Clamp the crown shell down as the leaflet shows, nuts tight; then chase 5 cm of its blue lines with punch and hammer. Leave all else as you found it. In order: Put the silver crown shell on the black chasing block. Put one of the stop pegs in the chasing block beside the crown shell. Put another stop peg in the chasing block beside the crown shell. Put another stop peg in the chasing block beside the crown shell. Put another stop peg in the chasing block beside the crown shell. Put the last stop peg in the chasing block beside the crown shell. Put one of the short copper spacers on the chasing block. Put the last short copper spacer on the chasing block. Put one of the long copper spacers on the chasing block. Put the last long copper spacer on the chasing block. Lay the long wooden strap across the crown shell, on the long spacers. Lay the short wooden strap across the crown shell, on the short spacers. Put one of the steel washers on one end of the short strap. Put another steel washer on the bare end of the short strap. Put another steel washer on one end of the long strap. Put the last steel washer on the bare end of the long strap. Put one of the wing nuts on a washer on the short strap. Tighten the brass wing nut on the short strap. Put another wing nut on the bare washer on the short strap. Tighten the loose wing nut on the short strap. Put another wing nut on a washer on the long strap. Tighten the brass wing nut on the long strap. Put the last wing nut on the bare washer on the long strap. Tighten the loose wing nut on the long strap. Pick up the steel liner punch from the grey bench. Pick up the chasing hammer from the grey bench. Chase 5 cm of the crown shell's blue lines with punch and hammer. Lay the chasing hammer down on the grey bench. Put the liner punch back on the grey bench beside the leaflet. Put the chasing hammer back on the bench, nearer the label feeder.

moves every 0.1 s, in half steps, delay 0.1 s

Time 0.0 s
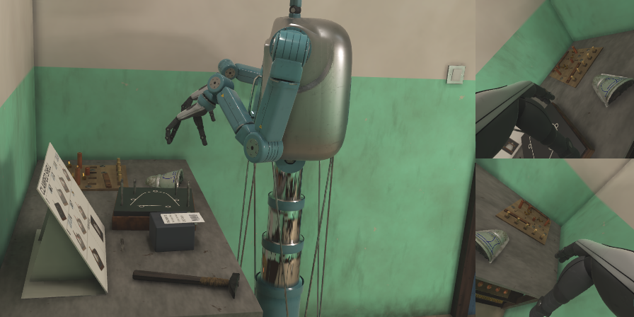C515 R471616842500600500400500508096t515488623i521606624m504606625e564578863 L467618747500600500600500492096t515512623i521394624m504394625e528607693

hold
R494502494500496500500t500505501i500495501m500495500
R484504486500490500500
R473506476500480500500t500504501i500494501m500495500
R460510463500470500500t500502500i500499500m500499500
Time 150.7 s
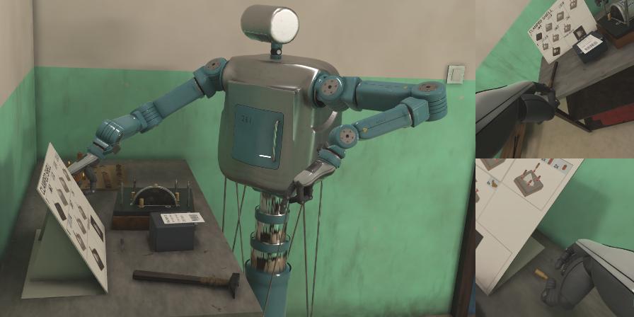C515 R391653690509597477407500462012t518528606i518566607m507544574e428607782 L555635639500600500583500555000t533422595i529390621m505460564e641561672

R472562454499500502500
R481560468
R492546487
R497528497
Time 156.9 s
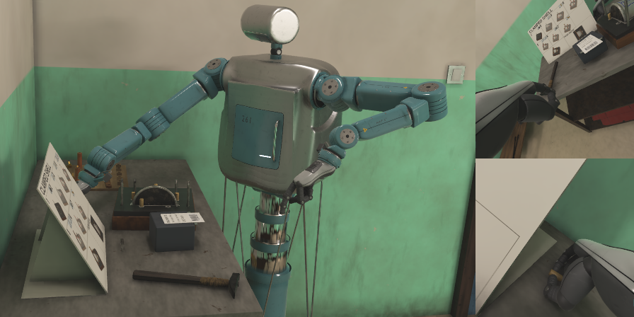C515 R386673681509597477407499462000t518534606i519556608m506542563e436610766 L555635639500600500583500555000t533422595i529390621m505460564e641562672

R503440516498492499500m500499500
R506436536499482497500
R512454557501472498500
R517478572501464498500m500499501
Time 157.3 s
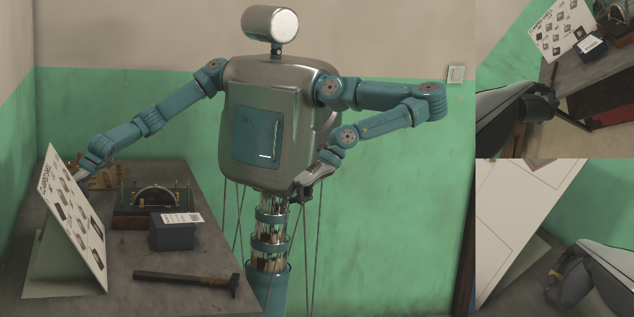C515 R387662685510597477410500457000t518534606i519557608m506541563e431608775 L555635639500600500583500555000t533422595i529390621m505460564e641561672

R518490576500460500500
R517492578500460500500
R518492576501462498500
R516492575501462498500e485466579
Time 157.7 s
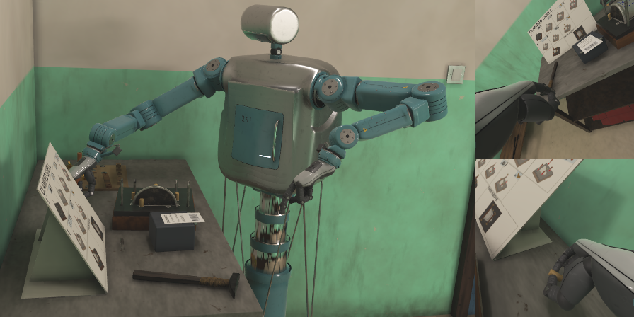C515 R390659698515597481422499437000t518534606i519557608m506540564e425607795 L555635639500600500583500555000t533422595i529390621m505460564e641561672

R516494575499462497500
R516494575499462497500
R517494572500462500500
R517494567500460500500
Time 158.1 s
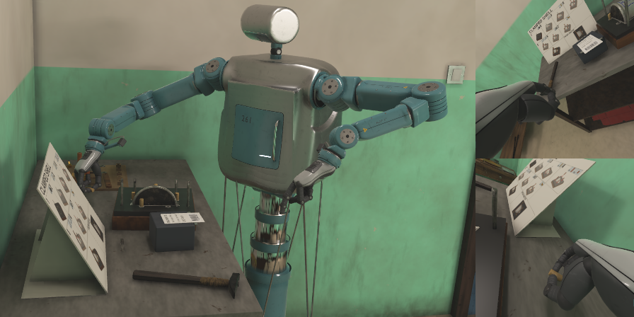C515 R394657717521597486445500416000t518534606i519557608m506540564e423600810 L555635639500600500583500555000t533422595i529390621m505460564e641561672

R517494561501460498500
R514496556501462498500
R516498552501462498500
R515500548501462498500
